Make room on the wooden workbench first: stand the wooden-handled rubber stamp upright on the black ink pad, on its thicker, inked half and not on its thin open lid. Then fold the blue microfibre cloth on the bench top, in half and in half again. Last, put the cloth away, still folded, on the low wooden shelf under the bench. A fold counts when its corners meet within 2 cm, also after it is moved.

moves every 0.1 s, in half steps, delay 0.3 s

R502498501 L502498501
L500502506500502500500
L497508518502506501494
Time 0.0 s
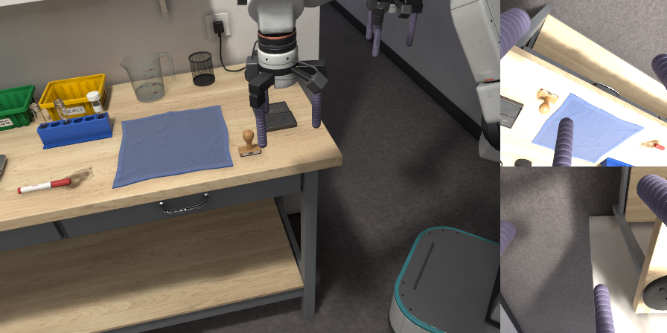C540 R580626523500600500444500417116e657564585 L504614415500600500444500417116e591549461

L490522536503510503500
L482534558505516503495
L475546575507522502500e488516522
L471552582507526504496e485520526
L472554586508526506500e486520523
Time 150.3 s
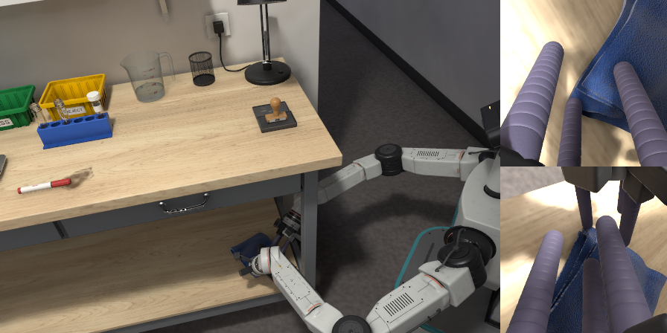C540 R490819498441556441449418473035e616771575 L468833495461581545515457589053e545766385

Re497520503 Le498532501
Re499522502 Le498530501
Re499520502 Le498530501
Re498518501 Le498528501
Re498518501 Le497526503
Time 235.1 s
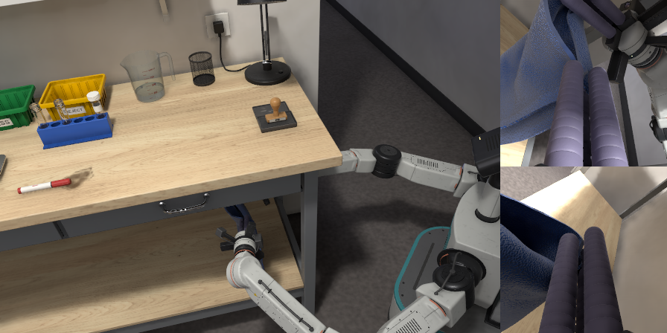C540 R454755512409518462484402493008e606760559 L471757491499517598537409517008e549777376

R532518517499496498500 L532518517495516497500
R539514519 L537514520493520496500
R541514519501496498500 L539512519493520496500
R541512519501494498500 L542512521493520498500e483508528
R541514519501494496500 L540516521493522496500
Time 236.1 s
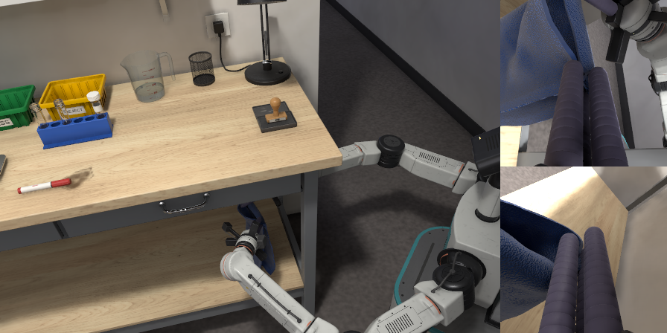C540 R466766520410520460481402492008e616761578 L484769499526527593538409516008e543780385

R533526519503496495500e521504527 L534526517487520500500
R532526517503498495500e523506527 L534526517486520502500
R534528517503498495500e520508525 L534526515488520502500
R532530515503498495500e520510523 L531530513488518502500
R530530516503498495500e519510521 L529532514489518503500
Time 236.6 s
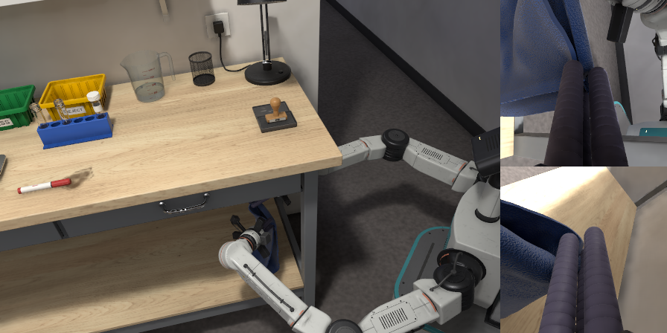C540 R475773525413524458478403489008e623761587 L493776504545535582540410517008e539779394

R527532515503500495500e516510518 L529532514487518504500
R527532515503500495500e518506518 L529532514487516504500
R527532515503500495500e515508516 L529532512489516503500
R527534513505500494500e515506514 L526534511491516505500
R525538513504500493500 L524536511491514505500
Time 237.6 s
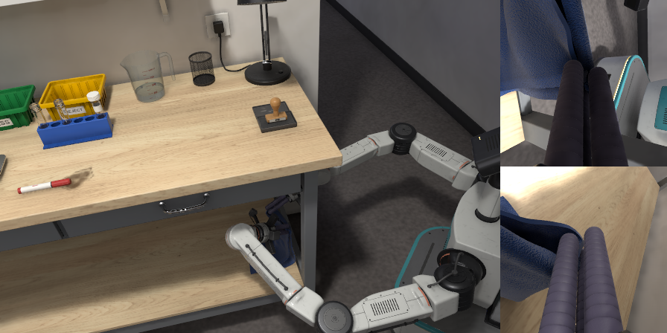C540 R490792534416535459468406485008e634763598 L508795512563553556551417521008e535780407

hold
hold
hold
hold
hold
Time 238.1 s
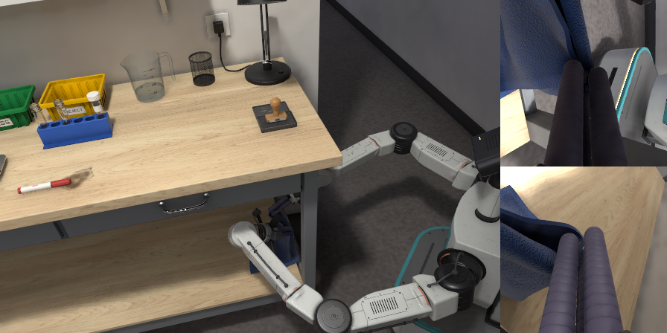C540 R492796534417537459467407483008e635763599 L510798512564556552554419521008e535780409

hold
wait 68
R506486505 L504486505501502498500
R510474512499502502500 L507474510504502493500
R515460516497504505500 L510462514507504489500
R518454519497504505500 L513456515509506487500
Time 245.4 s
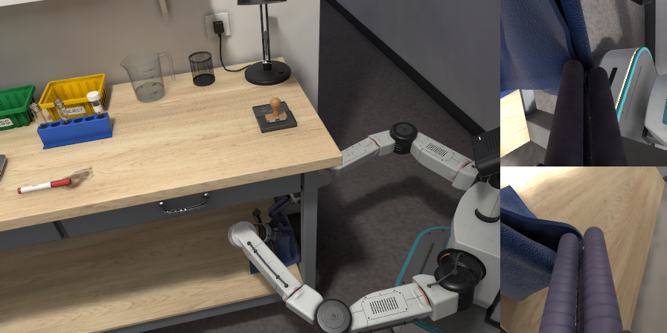C540 R492796534417537459467407483008e635763599 L510798512564556552554418521008e535780409

R520452519498504507500 L513452515510506486500
R521454521498506507500 L513452515510506486500e499502523
R520454519497506505500 L513452515510506486500e499506525
R520454519497504505500 L513452517510506486500
R521452521498504507500 L513452517509504487500
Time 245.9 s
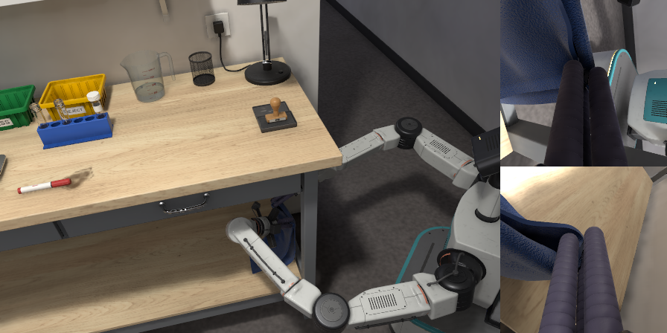C540 R495786539414533461470406486008e640758602 L512788516572546553546412513008e534779413

R522454518498506507500 L517454516509504489500
R526456517498506507500 L521454513507506489500
R528458517496504507500 L522456512505506490500
R531458518496504507500 L523458514506504492500
R532458515498504507500 L525458513506504492500
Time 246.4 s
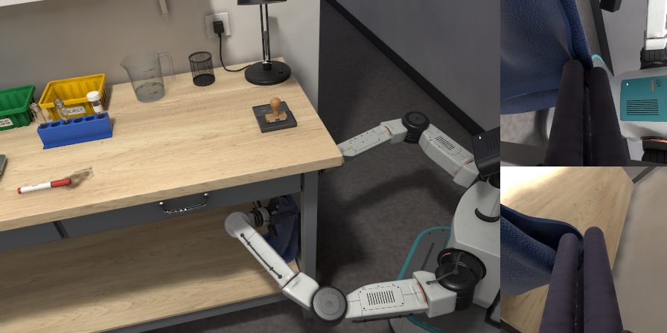C540 R501774544410527465475404490008e648755607 L516776520579532553536407503008e533778419

R532458515498504507500 L527456513506506492500
R532458515498504507500 L525458513506506492500
R530460516498504507500 L525458513505504490500
R530460516499504509500e525520513 L524460511503504491500
R527466513498504507500e520520511 L521466508504504493500
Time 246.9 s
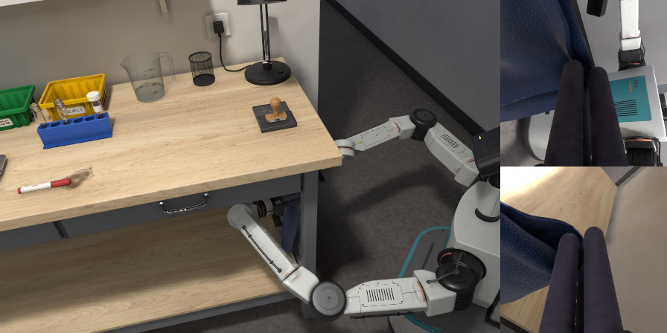C540 R509762549407521469481402493008e656756611 L522765524583523550528404497008e533776422

R520474511497504505500e514508506 L517474507505504494500
R510484505 L509484503
R504494501 L504492501
R502498499
hold
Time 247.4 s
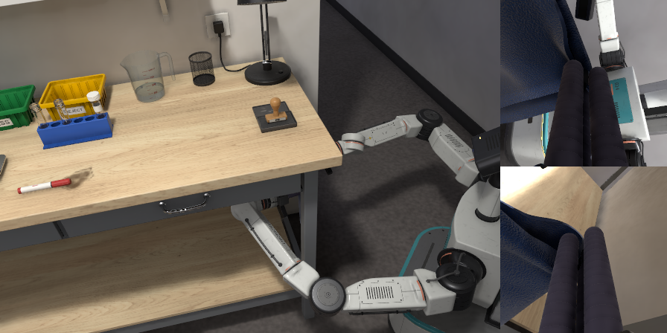C540 R516753553405514472486401496008e663758614 L527756527587514548521403492008e533775425

hold
hold
hold
hold
hold
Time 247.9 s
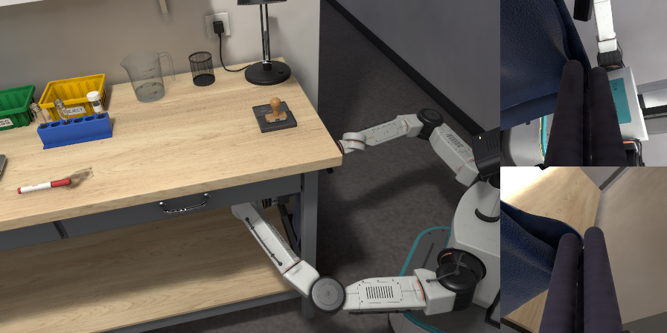C540 R516753553405514472486401496008e664758614 L528755527587514548520402492008e533775425

hold
hold
hold
hold
hold
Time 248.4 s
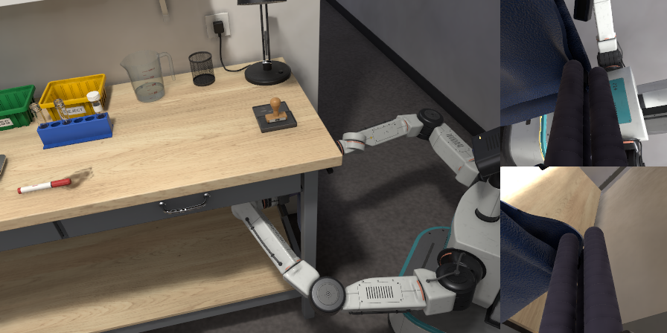C540 R516753553405514472486401496008e664758614 L528755527587514548520402492008e533775425

hold
hold
hold
hold
hold
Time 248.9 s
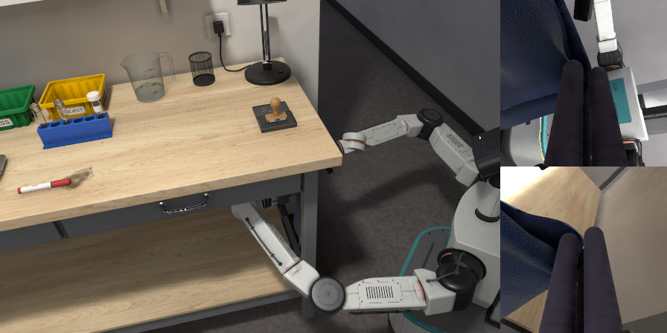C540 R516753553405514472486401496008e664758614 L528755527587514548520402492008e533775425

hold
hold
hold
hold
hold
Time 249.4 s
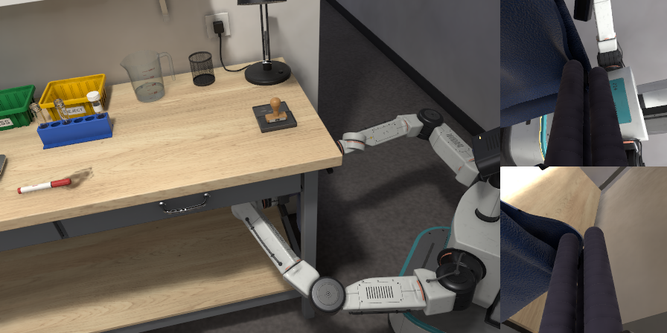C540 R516753553405514472486401496008e664758614 L528755527587514548520402492008e533775425

hold
hold
hold
hold
hold
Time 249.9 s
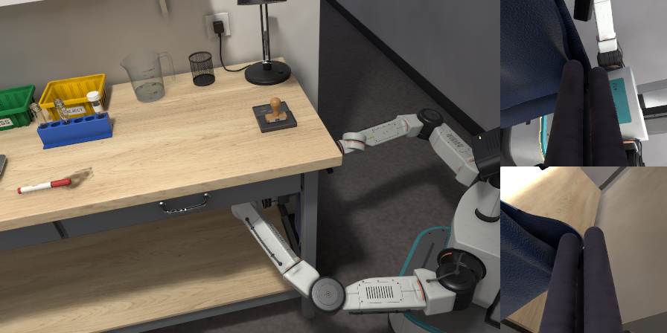C540 R516753553405514472486401496008e664758614 L528755527587514548520402492008e533775425

hold
hold
hold
hold
hold
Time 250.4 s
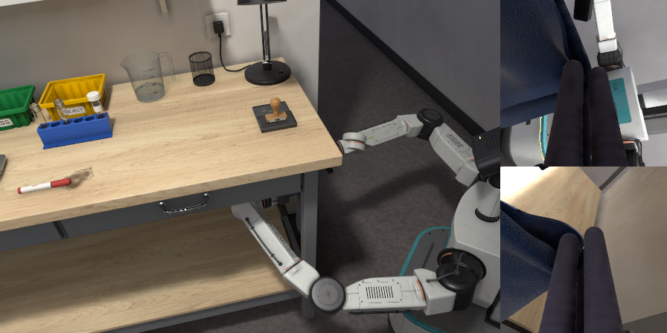C540 R516753553405514472486401496008e664758614 L528755527587514548520402492008e533775425

hold
hold
hold
hold
hold
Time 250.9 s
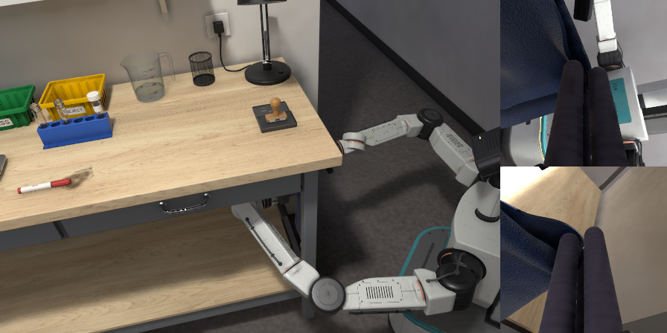C540 R516753553405514472486401496008e664758614 L528755527587514548520402492008e533775425

hold
hold
hold
hold
hold
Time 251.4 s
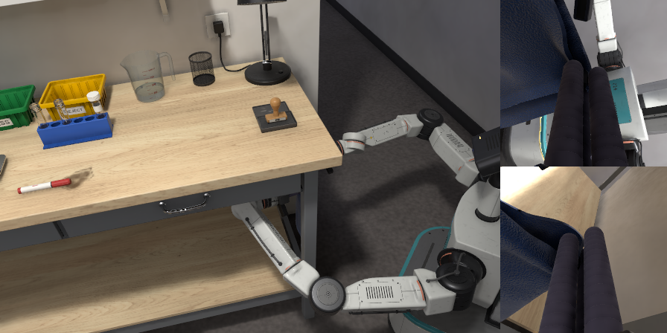C540 R516753553405514472486401496008e664758614 L528755527587514548520402492008e533775425

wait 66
R502510499 L504510499
R502524499 L504524501
R499536498 L504536501
R499542498501500498500 L506542500e503530495
R499546496 L506544500499500502500
R497544497501500498500 L504546499
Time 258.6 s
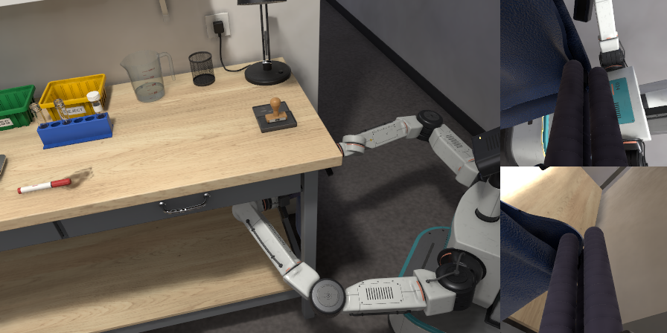C540 R516756553405514472486401496008e664760615 L528759527587514548520402492008e533776424

R494544495 L500544500499500502500
R490540495501500498500 L495542497497500505500
R480532496 L484532496497496505500
R470522492501502498500 L474522496499492502500
R462516491 L465516494499490502500
